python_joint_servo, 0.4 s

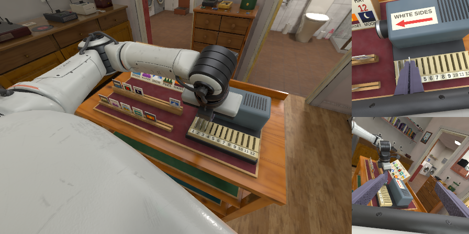R joints 25 33 35 122 -66 93 -45, 379 -229 356, 37 92 -7, 86 -32 41, 128. L joints 81 41 -77 128 -118 103 95, 445 160 109, 44 10 -89, 23 -97 0, 1. Torso joints 279. Base. Head 39 49. Camera 131 49 465, 51 41 -75, 63 -78 0
right.servo_j([0.430, 0.577, 0.609, 2.137, -1.150, 1.616, -0.782])
right.gripper.move(0.128)
left.servo_j([1.421, 0.709, -1.350, 2.241, -2.057, 1.797, 1.652])
left.gripper.move(0.001)
torso.move(0.279)
base.move(0.000, 0.000, 0.000)
head.move(0.676, 0.850)

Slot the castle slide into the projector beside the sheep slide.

left.servo_j([1.384, 0.712, -1.381, 2.242, -2.111, 1.770, 1.658])
left.gripper.move(0.000)
head.move(0.675, 0.850)
